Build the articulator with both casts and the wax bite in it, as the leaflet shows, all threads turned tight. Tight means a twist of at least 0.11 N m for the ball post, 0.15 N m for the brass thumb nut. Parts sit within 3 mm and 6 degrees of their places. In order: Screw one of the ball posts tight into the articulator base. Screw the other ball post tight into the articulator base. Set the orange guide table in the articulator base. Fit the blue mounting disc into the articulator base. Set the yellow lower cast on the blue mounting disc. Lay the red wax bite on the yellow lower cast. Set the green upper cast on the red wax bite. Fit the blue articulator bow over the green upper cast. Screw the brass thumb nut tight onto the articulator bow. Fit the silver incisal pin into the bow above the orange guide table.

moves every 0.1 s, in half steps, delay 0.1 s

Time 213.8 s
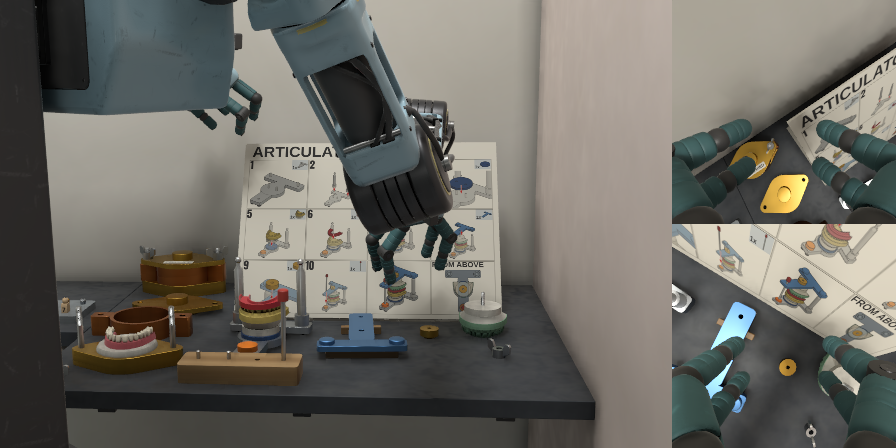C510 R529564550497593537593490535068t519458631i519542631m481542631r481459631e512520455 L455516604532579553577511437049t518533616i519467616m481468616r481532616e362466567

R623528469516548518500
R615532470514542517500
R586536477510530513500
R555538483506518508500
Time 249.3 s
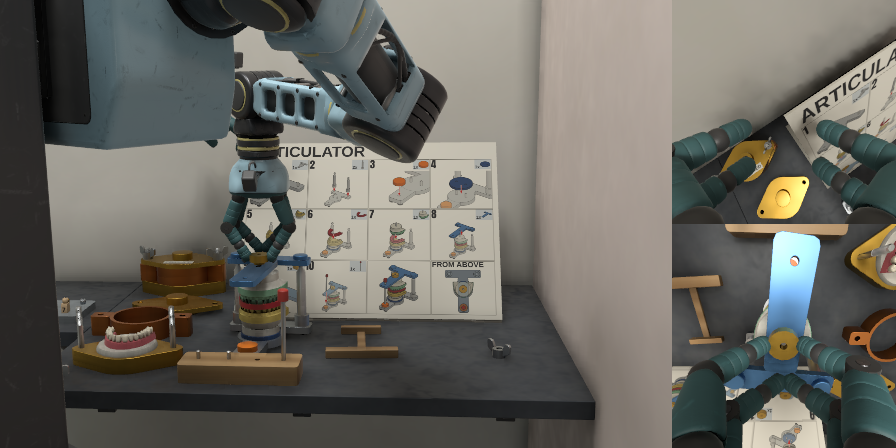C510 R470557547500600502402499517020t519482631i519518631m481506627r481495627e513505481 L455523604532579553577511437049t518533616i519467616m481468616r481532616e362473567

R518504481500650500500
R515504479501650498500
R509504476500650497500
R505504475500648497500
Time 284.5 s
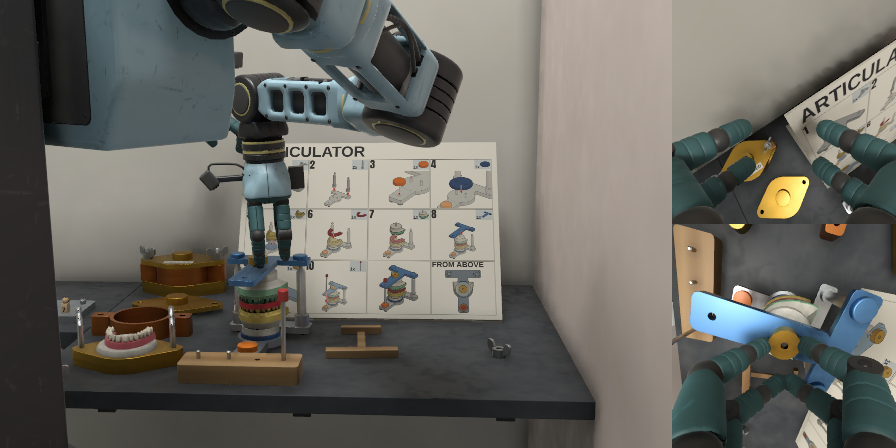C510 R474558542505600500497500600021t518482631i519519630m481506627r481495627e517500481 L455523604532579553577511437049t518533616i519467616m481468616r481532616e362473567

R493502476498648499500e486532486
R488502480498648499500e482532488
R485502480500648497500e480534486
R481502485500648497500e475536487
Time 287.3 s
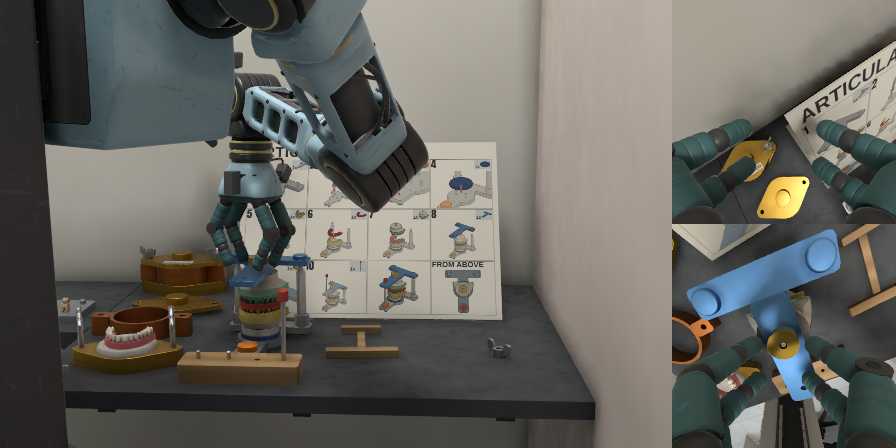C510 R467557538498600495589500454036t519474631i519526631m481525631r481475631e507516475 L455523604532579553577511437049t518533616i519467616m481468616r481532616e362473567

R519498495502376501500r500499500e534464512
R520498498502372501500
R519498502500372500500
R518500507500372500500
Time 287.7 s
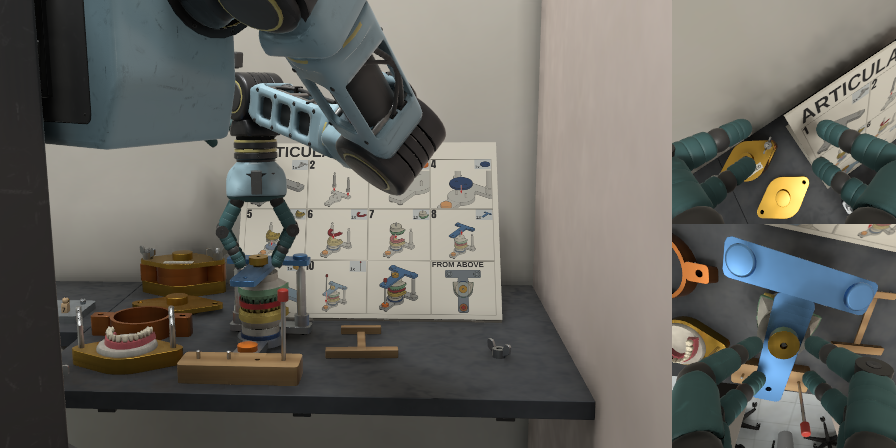C510 R471557538501600495596500527036t519474631i519526631m481526631r481474631e513509477 L455523604532579553577511437049t518533616i519467616m481468616r481532616e362473567

R516498508500372500500
R514498511500372500500
R513498513500370500500
R509500515500370500500e512464517
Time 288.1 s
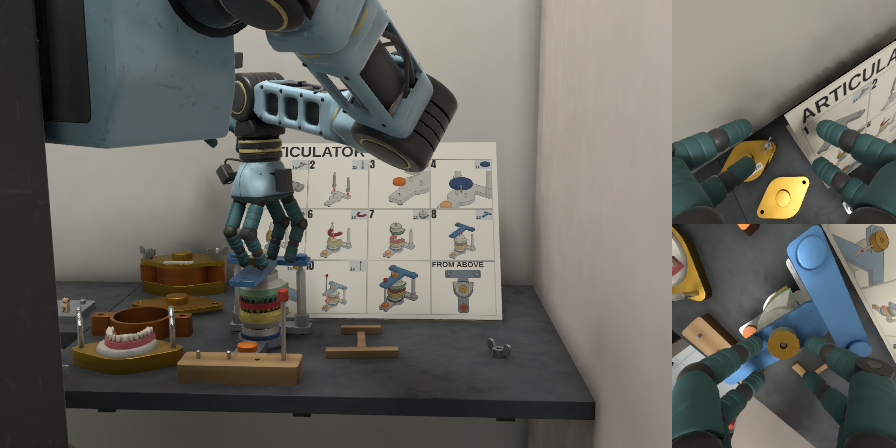C510 R473557539504600497561500579036t519474631i519526631m481526631r481474631e515506479 L455523604532579553577511437049t518533616i519467616m481468616r481532616e362473567

R504500517500370500500e510464516
R500500516500382500500
R498498512500402500500
R499498507500430500500
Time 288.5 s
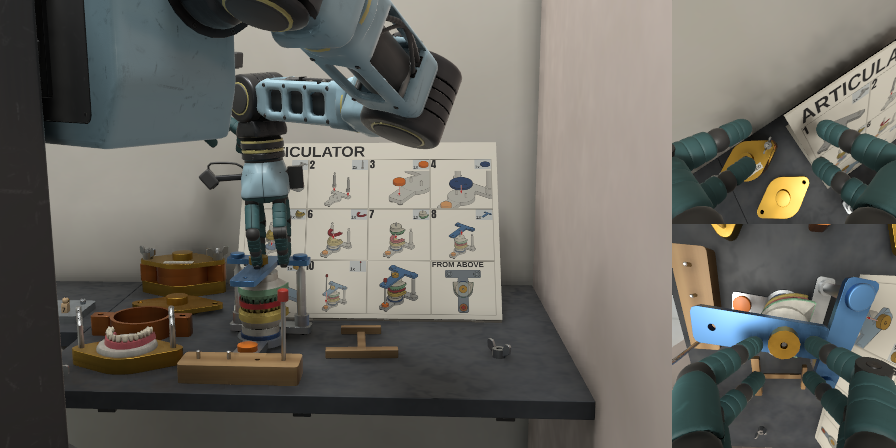C510 R474557543506600500493500600036t519474631i519526631m481526631r481474631e517500481 L455523604532579553577511437049t518533616i519467616m481468616r481532616e362473567

R500498503500460500500
R500498500
hold
hold
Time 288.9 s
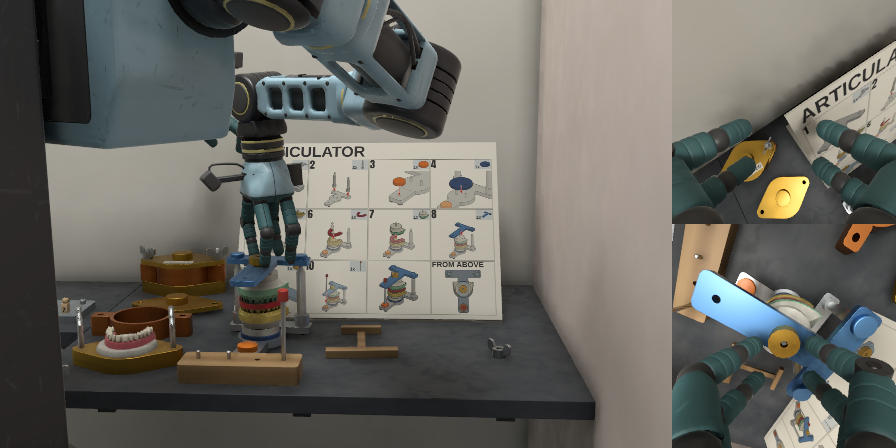C510 R474557544506600501463501593036t519474631i519526631m481526631r481474631e517498482 L455523604532579553577511437049t518533616i519467616m481468616r481532616e362473567

hold
R498498496502500501500
R497498495
R497498495500500503500
hold
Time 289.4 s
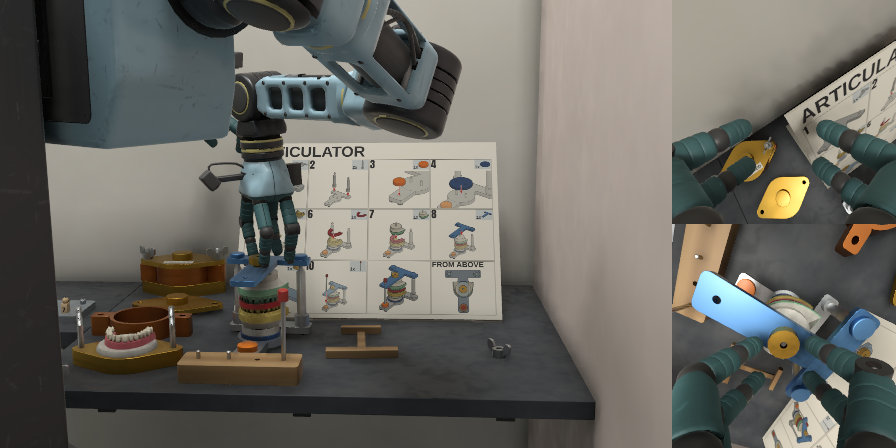C510 R473557544505600502462500593036t519474631i519526631m481526631r481474631e517498482 L455523604532579553577511437049t518533616i519467616m481468616r481532616e362473567

hold
hold
Rt500511500i500489500m500488500r500511500
hold
Rt500508500i500492500m500492500r500508500
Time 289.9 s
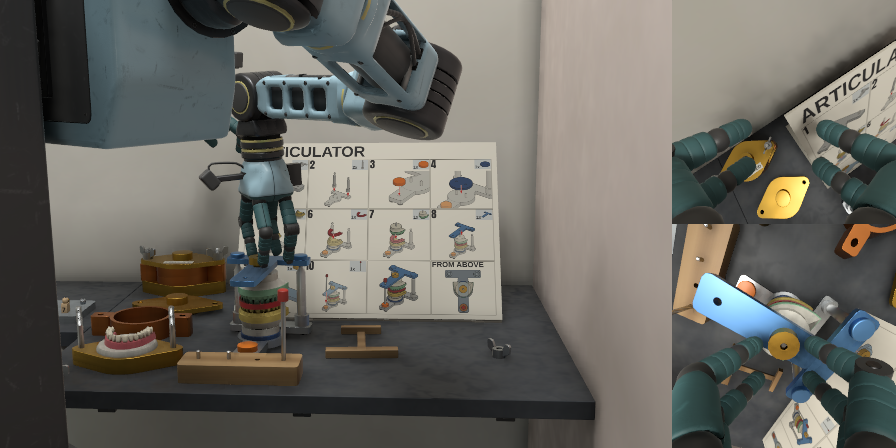C510 R473557544504600502462500593033t519476631i519524631m481524631r481475631e517499482 L455523604532579553577511437049t518533616i519467616m481468616r481532616e362473567

Rt500503498i500494498m500495498r500505498
Rt500508496i500485494m500489495r500511495
R501500498t500514493i500476489m500481490r500519490
Ri500477490m500484492r500516492
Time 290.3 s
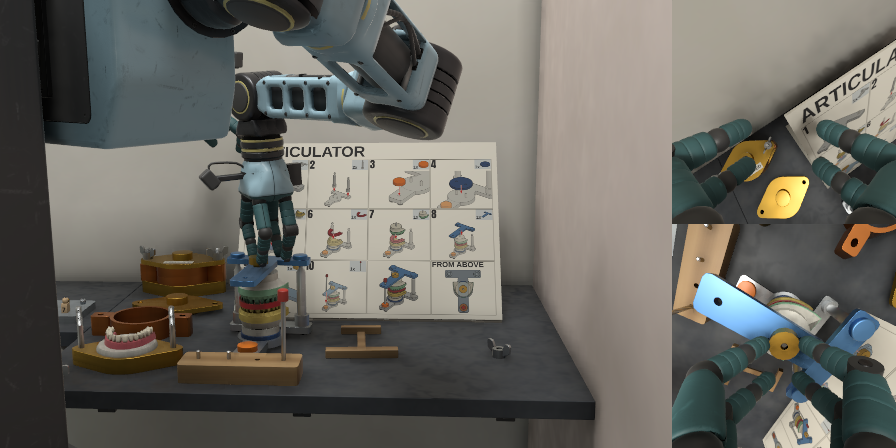C510 R473557544504600502462500593024t519480631i519520631m481513630r481485629e517499482 L455523604532579553577511437049t518533616i519467616m481468616r481532616e362473567

Rt500516494i500476489m500488494r500513494
R501496496t500511497i500483494m500497499r500503500
Rt500507499i500489497m500503502r500497502
R500494497500498500500
R500496500500492500500r500498501
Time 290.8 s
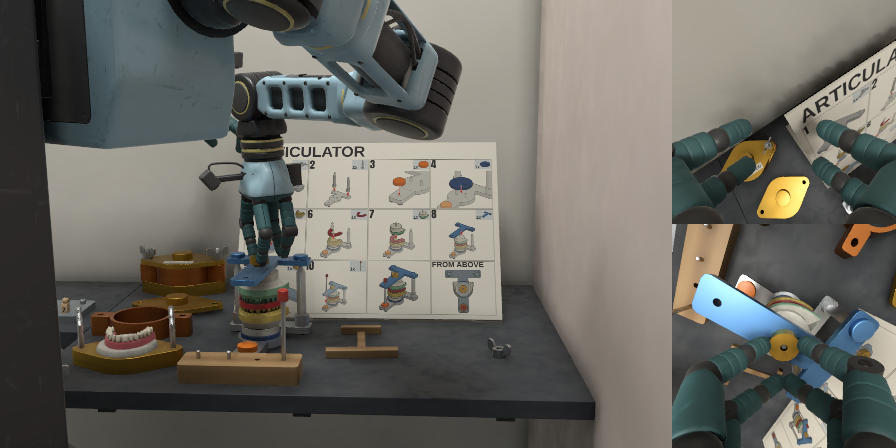C510 R473557544504600502462500593022t519481630i519519631m481506627r481493627e518499482 L455523604532579553577511437049t518533616i519467616m481468616r481532616e362473567

R500496500500488500500
R498496499500484500500
R498496499502486501500
hold
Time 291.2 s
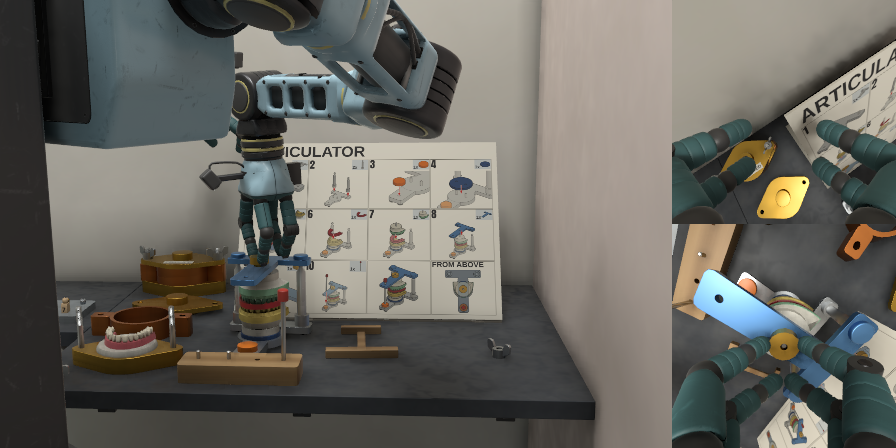C510 R473557544504600502457500590023t519481631i519520631m481508628r481491628e517498482 L455523604532579553577511437049t518533616i519467616m481468616r481532616e362473567

R500498497
R500500497
R500502497
R500504497
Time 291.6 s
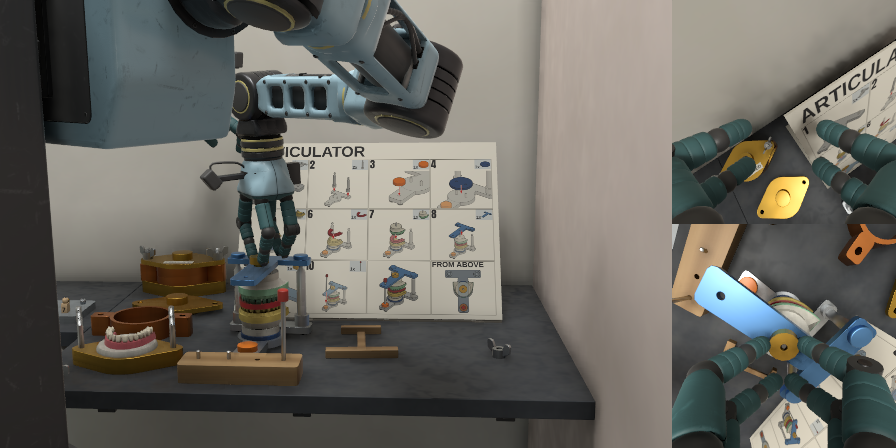C510 R473557544504600502454500589022t519481631i519519631m481508628r481491628e518498482 L455523604532579553577511437049t518533616i519467616m481468616r481532616e362473567

R500506497
hold
R501506496500512500500t500509497i500486495m500497499r500503499
R504504493500534500500t500511496i500484494m500495498r500505498
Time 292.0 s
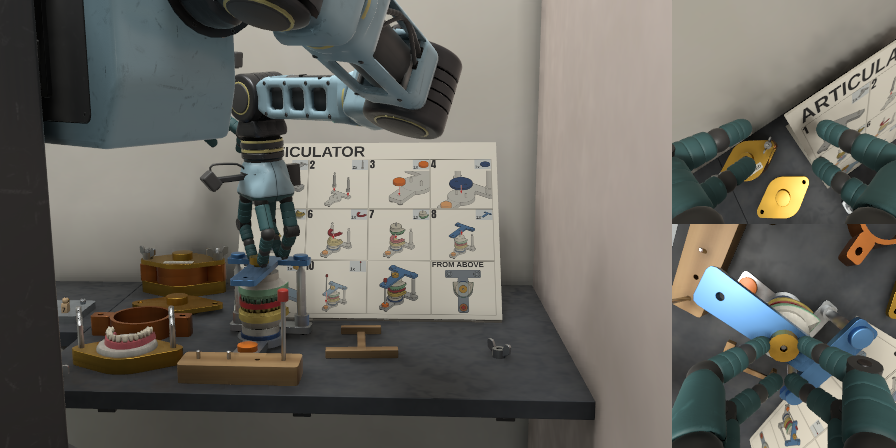C510 R473557544504600502455500589022t519481631i519519631m481508628r481491628e517498482 L455523604532579553577511437049t518533616i519467616m481468616r481532616e362473567

R505504488498564499500t500512496i500481493m500493497r500507497
R506504484500596497500t500513495i500479492m500492496r500508496
R504502480500618497500t500515494i500477490m500491495r500510495e495522491
R501502477501630498500i500476490m500490495r500510495e493524489
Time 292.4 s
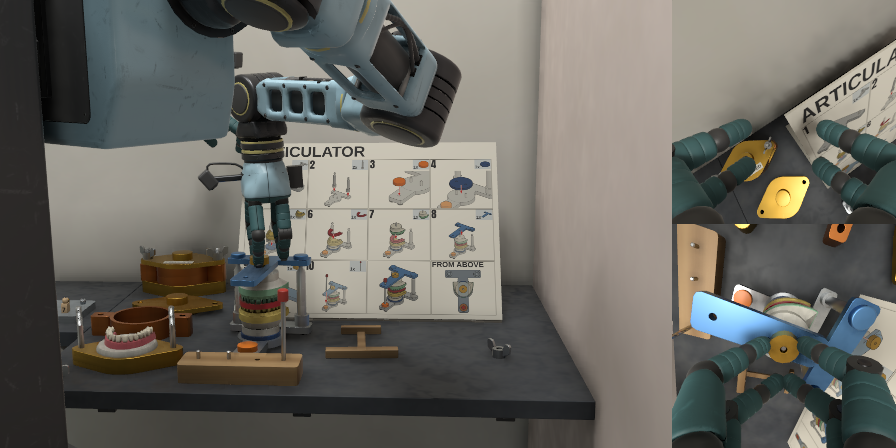C510 R473557542505600500498500600020t519482630i519518631m481505627r481494627e517501481 L455523604532579553577511437049t518533616i519467616m481468616r481532616e362473567

R498502477500630500500e492526488
R494502479500624500500m500490495e488528490
R494502482498602499500
R494502485498574499500
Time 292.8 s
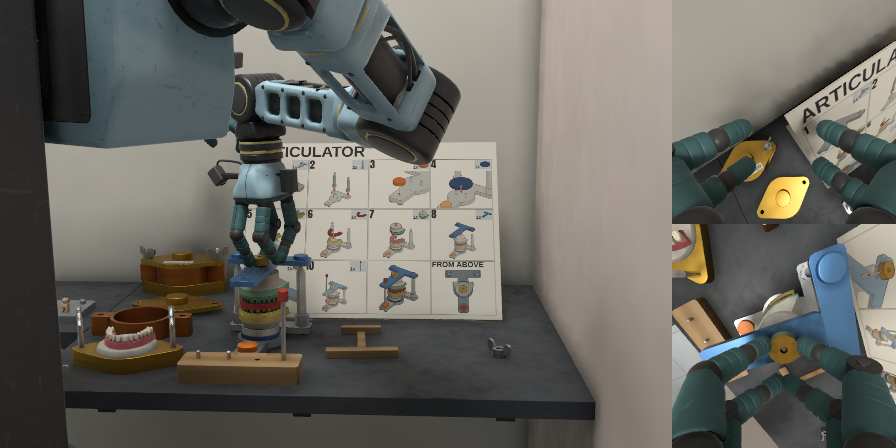C510 R473557540504600498557500582020t519482630i519518631m481505627r481494627e516504479 L455523604532579553577511437049t518533616i519467616m481468616r481532616e362473567

R496502489498546499500
hold
hold
hold
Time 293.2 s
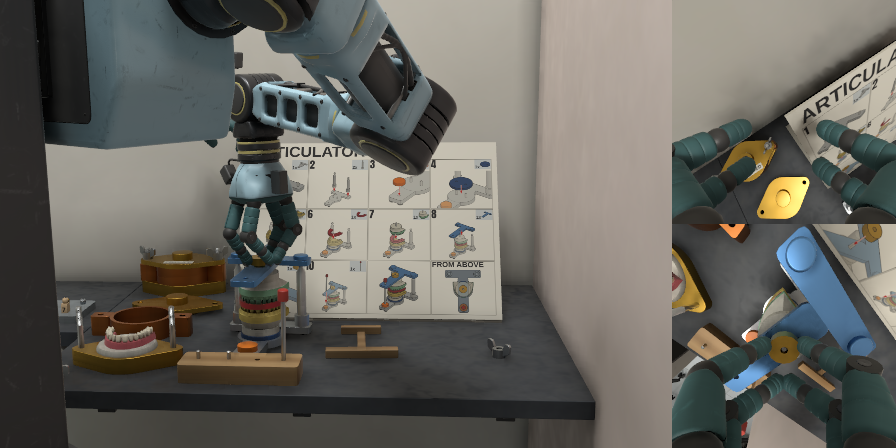C510 R472557539503600497576500565020t519482630i519518631m481505627r481494627e515507478 L455523604532579553577511437049t518533616i519467616m481468616r481532616e362473567

hold
R501502493500506500500
R499502492500514500500
R496502492500526500500
R496502492499532502500
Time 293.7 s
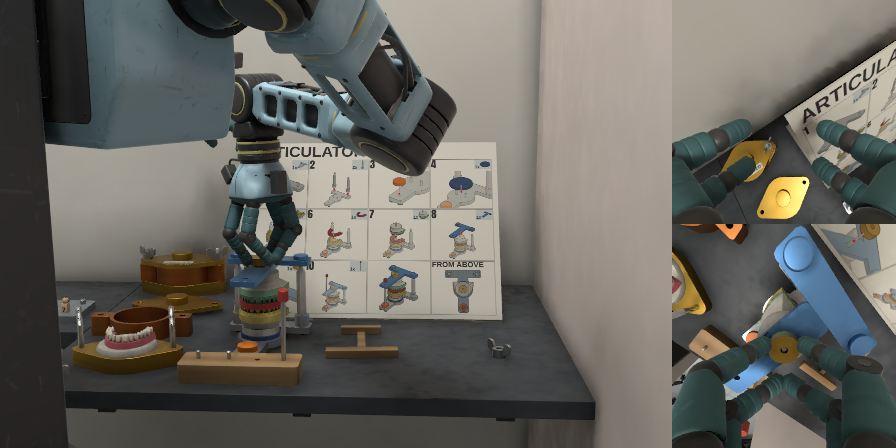C510 R472557539503600497578499562020t519482630i519518631m481505627r481494627e515507478 L455523604532579553577511437049t518533616i519467616m481468616r481532616e362473567

R495502491499538502500
R495502491498540499500
R495502491498540499500
R495502491498540499500
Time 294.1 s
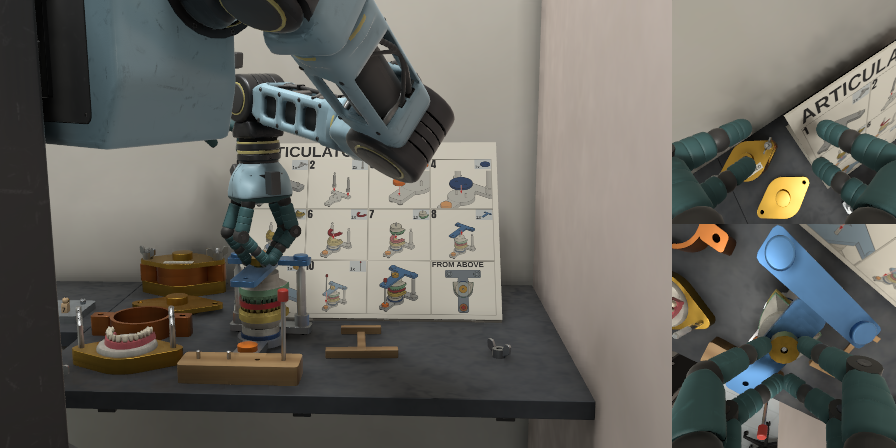C510 R471557539502600496589500546020t519482630i519518631m481505627r481494627e514509478 L455523604532579553577511437049t518533616i519467616m481468616r481532616e362473567

R492502491499540502500
R492502491500540500500
R494502492500534500500t500514495i501476489
R495502491500526500500
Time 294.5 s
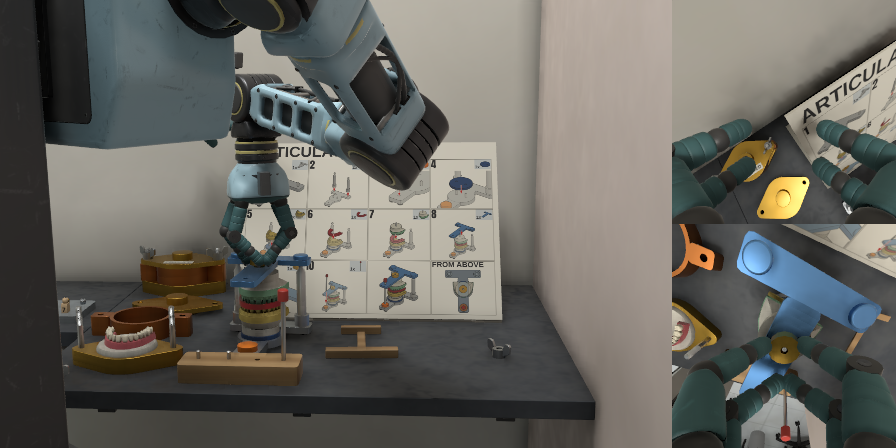C510 R470558538501600496597500525020t519483630i519518631m481505627r481494627e512511477 L455523604532579553577511437049t518533616i519467616m481468616r481532616e362473567

hold
R496502492499508502500
hold
hold
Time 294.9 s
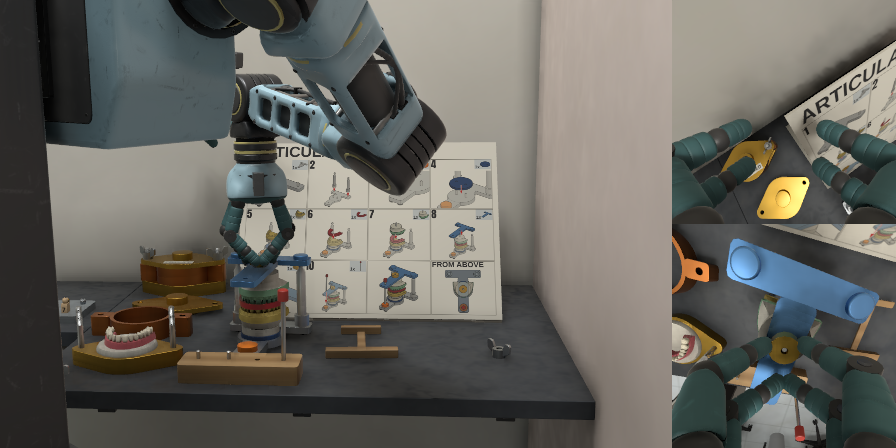C510 R470558538501600496599500514020t519483630i519519631m481505627r481494627e511512477 L455523604532579553577511437049t518533616i519467616m481468616r481532616e362473567

hold
R498502490498508499500
R495502491498514499500
R495502491500524500500
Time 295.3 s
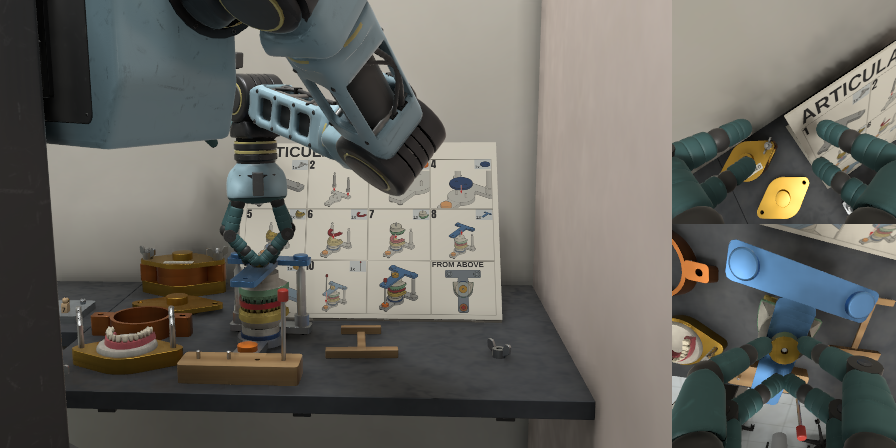C510 R470558538501600496599499512020t519483630i519519631m481505627r481494627e511512477 L455523604532579553577511437049t518533616i519467616m481468616r481532616e362473567

R494502492499530502500e496504499
R494502492499530502500
R494502492499526502500
hold
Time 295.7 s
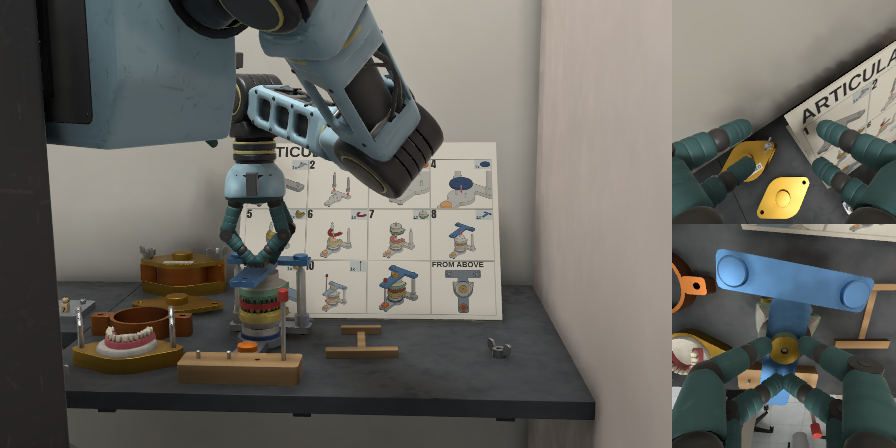C510 R469558538500600496600500497020t519483630i519519631m481505627r481494627e510513476 L455523604532579553577511437049t518533616i519467616m481468616r481532616e362473567

hold
hold
hold
hold
R500498497500500500500
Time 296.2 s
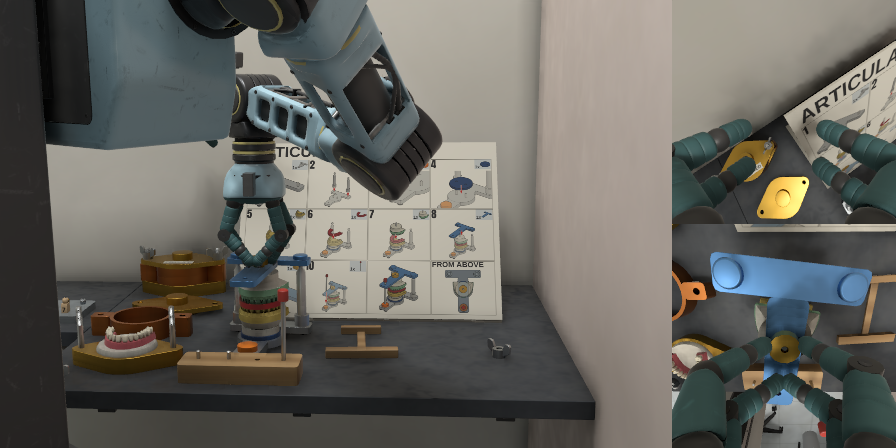C510 R469558538500600496600500492020t519483630i519519631m481505627r481494627e510513476 L455523604532579553577511437049t518533616i519467616m481468616r481532616e362473567

Rt500513496i501474488
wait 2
Rt500512496i501477490m500491496r500509496
Rt500505498i500489496m500496498r500504498
Rt500499500i500501500m500501500r500499500
Rt500497500i500503500m500503500r500497500
Rt500496500i500504500m500505500r500495500
Rt500491500i500508500m500514502r500487502
Rt500493500i500508500m500516503r500485503
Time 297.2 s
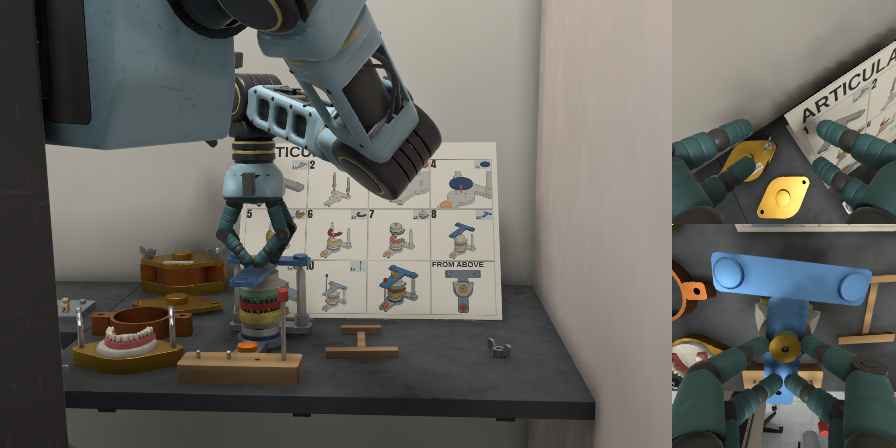C510 R469558538500600496600500492028t519479631i519523631m481509627r481490627e510513476 L455523604532579553577511437049t518533616i519467616m481468616r481532616e362473567

Ri500504500m500515503r500486503
Rm500510502r500491502
Ri500499500r500494501
Rm500503501r500497501
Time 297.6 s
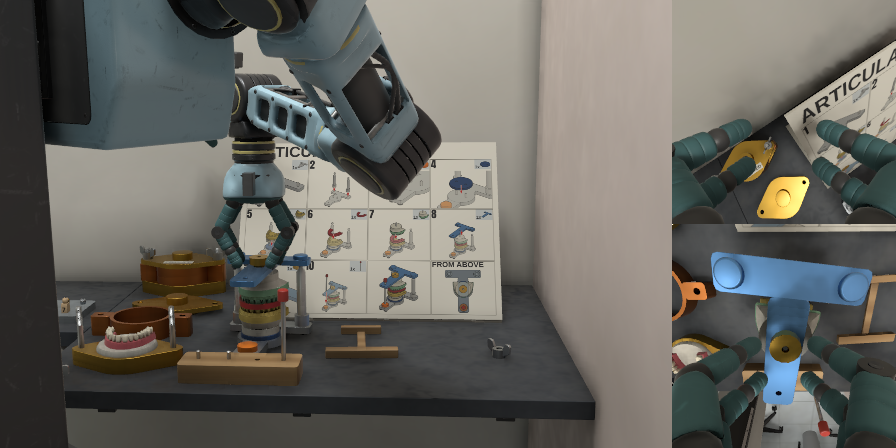C510 R469558538500600496600500492039t519473631i519528631m481524630r481476630e510513476 L455523604532579553577511437049t518533616i519467616m481468616r481532616e362473567

Rr500498501
R499498494
R498496493
hold
hold
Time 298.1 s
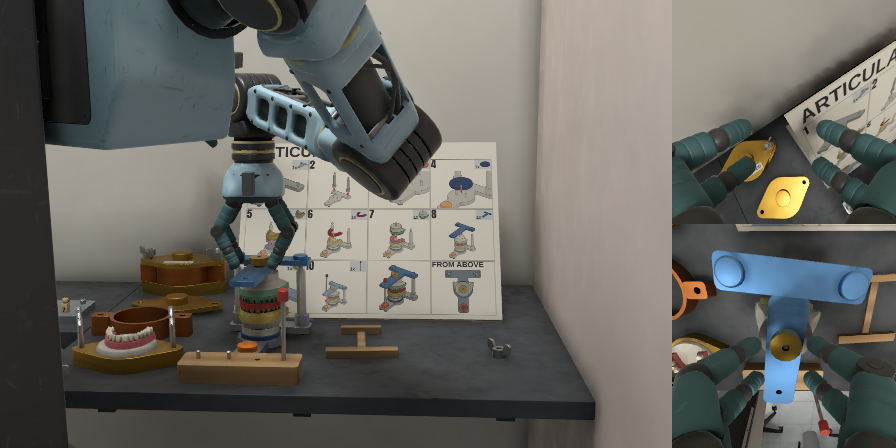C510 R469557538500600496600500492039t519473631i519528631m481527631r481473631e510513476 L455523604532579553577511437049t518533616i519467616m481468616r481532616e362473567

hold
Rt500501500i500498500r500501500
Rt500503500i500495499m500495499r500505499
Rt500500501i500499500m500499500r500501500
R503498497500486500500t500500501
R507498498500464500500
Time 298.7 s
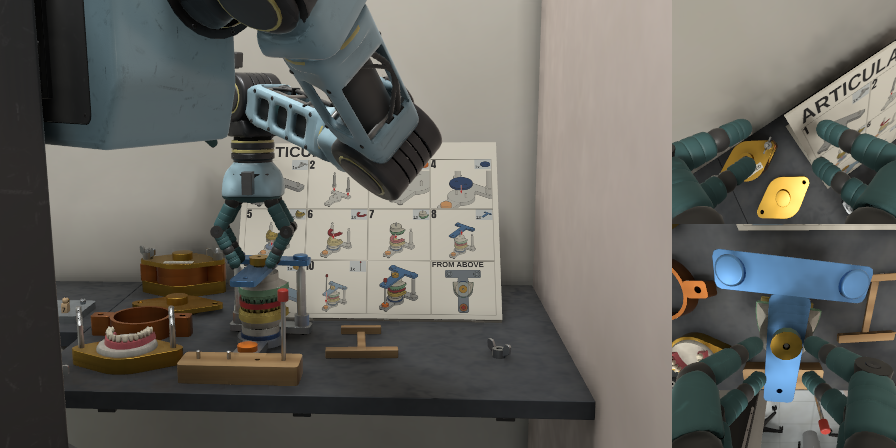C510 R468557538500600496600500492034t519475631i519525631m481524631r481475631e510513476 L455523604532579553577511437049t518533616i519467616m481468616r481532616e362473567

R511496499500432500500
R516498500500404500500m500501500
R517498504500386500500
R518498507500376500500
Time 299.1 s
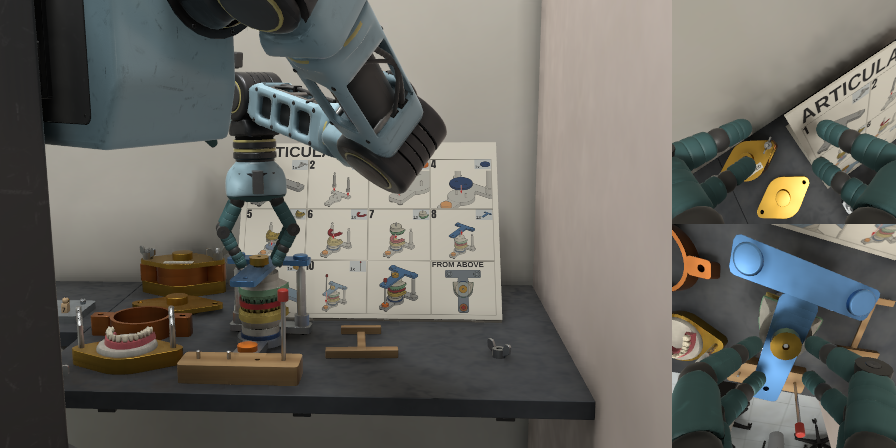C510 R470557538501600495597500522036t519474632i519526631m481525631r481474631e512511477 L455523604532579553577511437049t518533616i519467616m481468616r481532616e362473567

R515498510500374500500e521462515
R512498510500372500500e520462514
R510498513500372500500e517464514
R507500514500374500500e513468513
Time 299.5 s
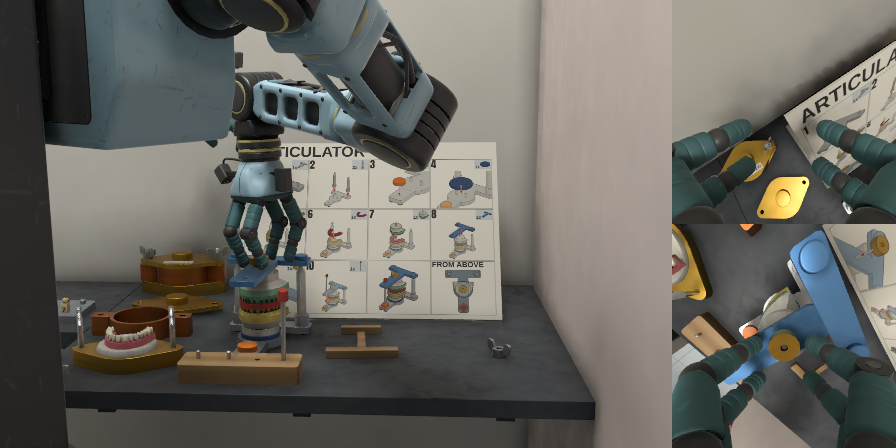C510 R473557540504600497559500580036t519474632i519526631m481526631r481474631e515505479 L455523604532579553577511437049t518533616i519467616m481468616r481532616e362473567

R504500514502388501500
R502498510502410501500
R501498506500440500500
hold
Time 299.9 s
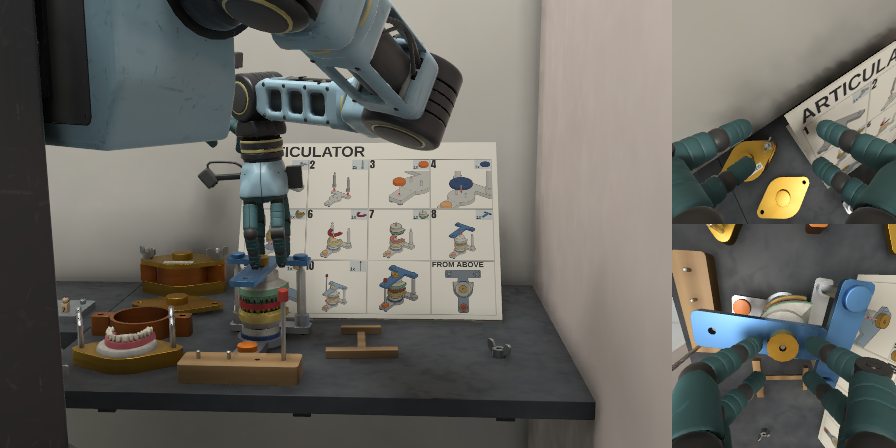C510 R473557542505600500498500600036t519474632i519526631m481526631r481474631e517501481 L455523604532579553577511437049t518533616i519467616m481468616r481532616e362474567

hold
hold
hold
R503498497
R504498495
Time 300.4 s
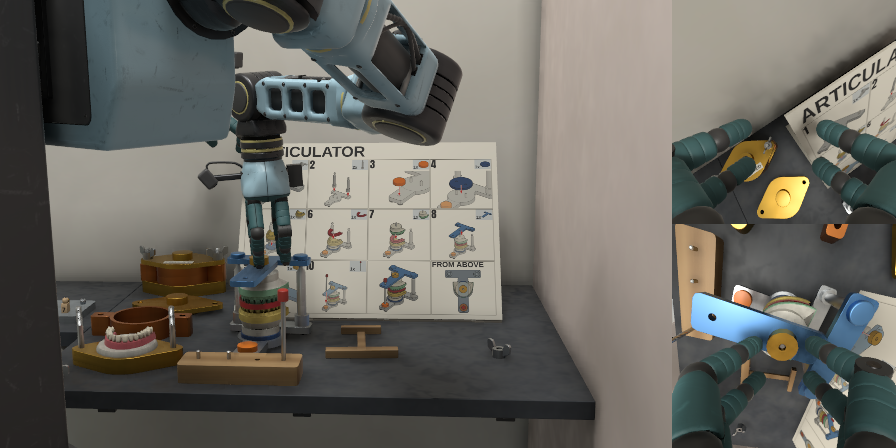C510 R473557543505600501484500599036t519474632i519526631m481526631r481474631e517500482 L455523604532579553577511437049t518533616i519467616m481468616r481532616e362473567

hold
R504500495
hold
hold
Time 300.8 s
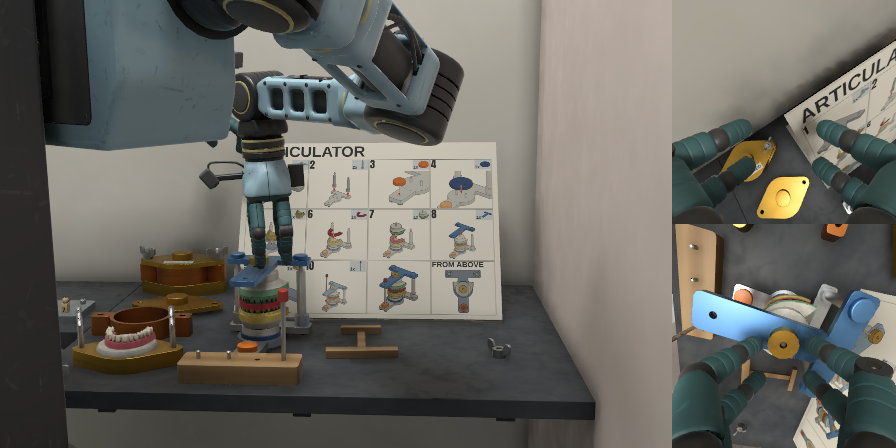C510 R474557543505600501485500599036t519474632i519526631m481526631r481474631e518500481 L455523604532579553577511437049t518533616i519467616m481468616r481532616e362474567

hold
Rt500507499i500494500m500494500r500506500
R500498497t500512499i500488500m500488500r500512500
Rt500509500i500491500m500491500r500508500
Rt500504499i500494498m500494498r500506498
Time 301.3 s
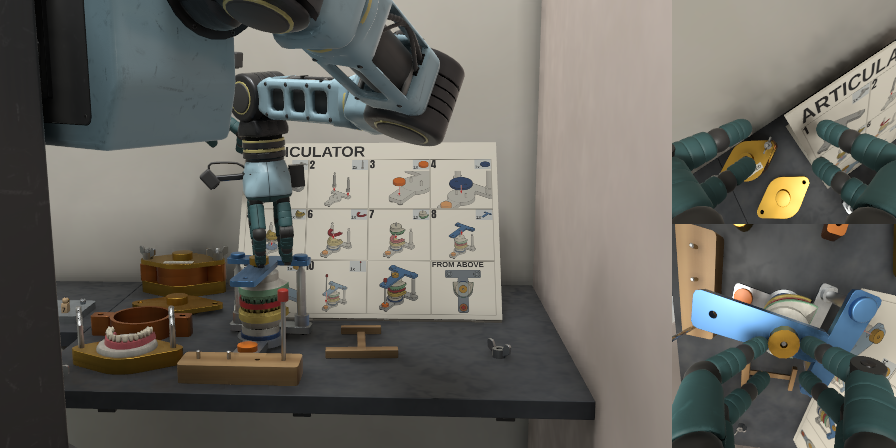C510 R474557543505600501485500599025t519480631i519521631m481520631r481481631e518500481 L455523604532579553577511437049t518533616i519467616m481468616r481532616e362474567

Rt500508496i500486494m500489495r500511495
Rt500515493i500478490m500482491r500519491
R500498497500502500500i500478490
R499498494500518500500t500517494i500476490m500487494r500513494
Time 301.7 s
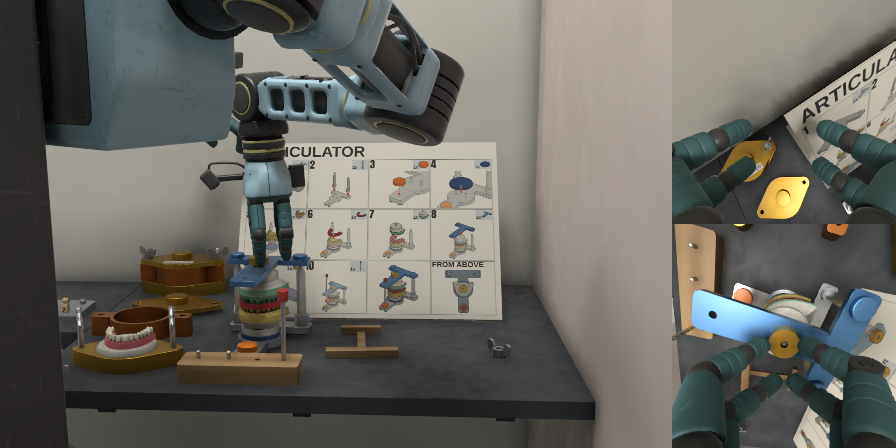C510 R474557543505600501485500599022t519481630i519519630m481507626r481494626e518500481 L455523604532579553577511437049t518533616i519467616m481468616r481532616e362474567

R500498490502538501500t500514495i500480492m500494498r500506497
R499498486502562501500t500511497i500483494m500497500r500503499
R500498484500576500500
R499498486500568500500
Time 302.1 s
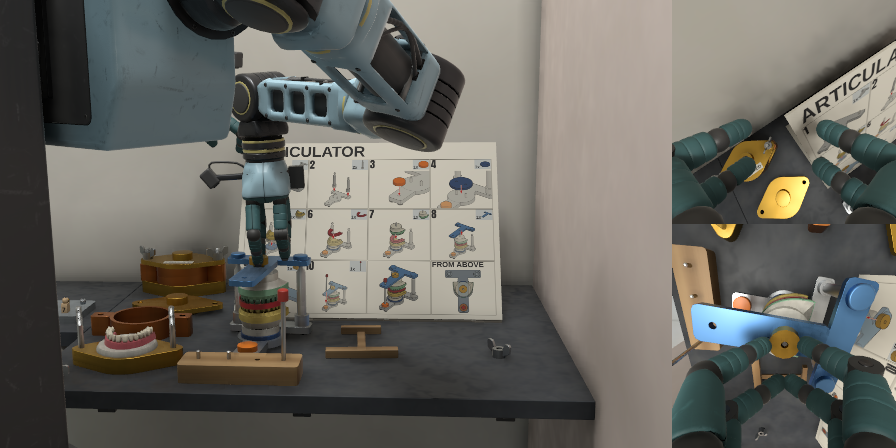C510 R474557542505600500507500600021t518482630i519519630m481507627r481494626e518501480 L455523604532579553577511437049t518533616i519467616m481468616r481532616e362473567

R498498490500548500500
R498498493500526500500t500512496i500482493m500495498r500505498
Rt501513495i500479492m500493496r500507497
Rt501515494i500477490m500491495r500510495
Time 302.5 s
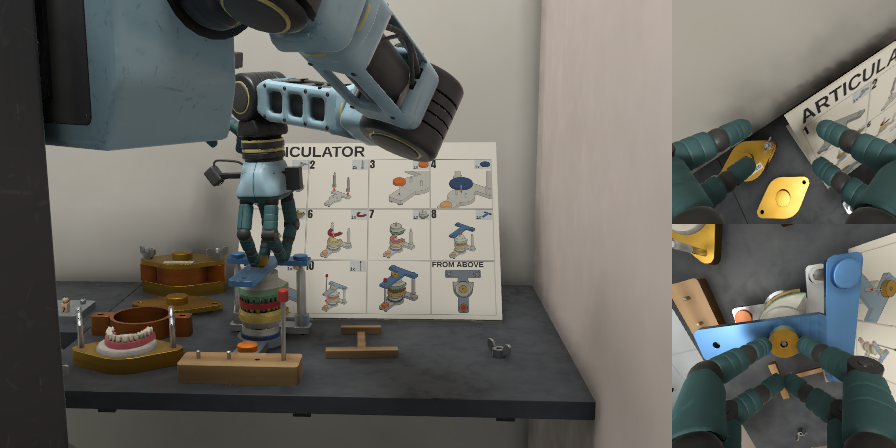C510 R474557540505600499533500594021t518482630i519519630m481506627r481494627e517504479 L455523604532579553577511437049t518533616i519467616m481468616r481532616e362473567

Rm500491495
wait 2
R500498497500506500500
R501498496500512500500
R499498494500522500500
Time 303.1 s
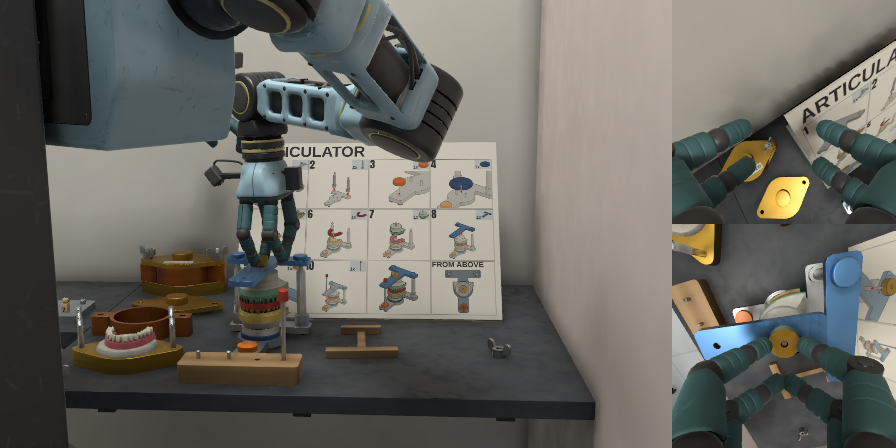C510 R474557540505600498534500594020t518483630i519519630m481506626r481494627e517504479 L455523604532579553577511437049t518533616i519467616m481468616r481532616e362473567

R498498493500528500500e500498500
R498498493500526500500
R499498494500522500500
hold
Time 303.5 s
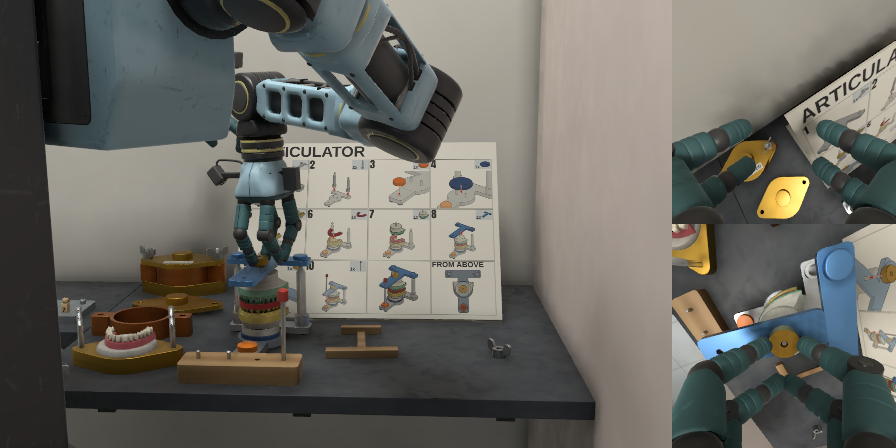C510 R474557540505600498546500589020t518482630i519519630m481506626r481494627e517504479 L455523604532579553577511437049t518533616i519467616m481468616r481532616e362473567

hold
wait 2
Rt500508498i500488496m500495498r500505498
Rt500501500i500501500m500499500r500499500
Rt500498500i500502500m500502500r500498500
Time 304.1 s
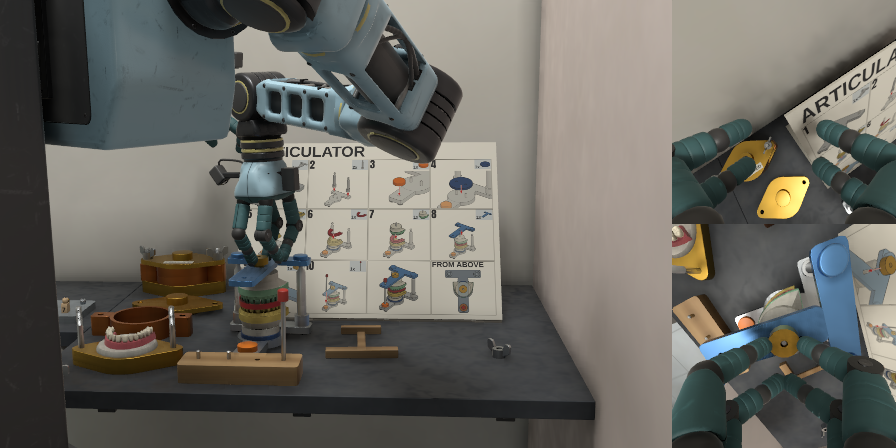C510 R474557540505600497550500586021t518482630i519519630m481506626r481494627e517504479 L455523604532579553577511437049t518533616i519467616m481468616r481532616e362473567

Rt500496500i500504500m500504500r500496500
Rt501491500i500508500m500513502r500488502
Rt501490500i500509500m500515503r500485503
Rt501495500i500504500m500515503r500485503
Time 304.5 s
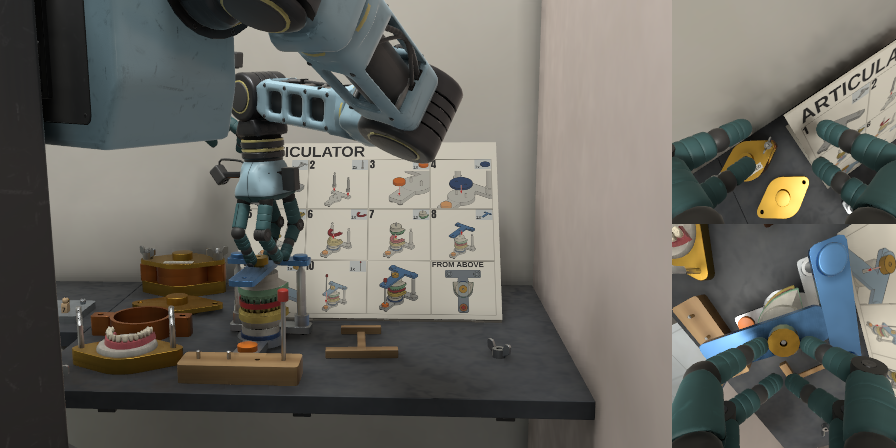C510 R474557540504600497551500586029t518478631i519523631m481510627r481490627e517504479 L455523604532579553577511437049t518533616i519467616m481468616r481532616e362473567

Rm500510502r500490502
Rm500507501r500494501
Rm500504501r500496501
hold
